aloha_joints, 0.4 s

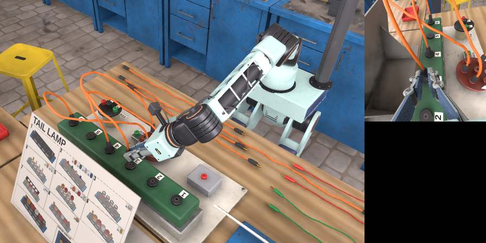R joints -20 54 -23 50 -27 73 89, 727 -79 176, 18 -68 -71, -97 -26 0, 13. Torso joints 302. Base. Camera 1143 438 905, -57 -47 -68, -65 76 2
[-0.344, 0.946, -0.408, 0.876, -0.473, 1.268, 1.549, 0.10, 0.302, 0.000, 0.000, 0.000]

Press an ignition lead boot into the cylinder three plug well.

[-0.349, 0.960, -0.411, 0.893, -0.477, 1.250, 1.564, 0.00, 0.302, 0.000, 0.000, 0.000]
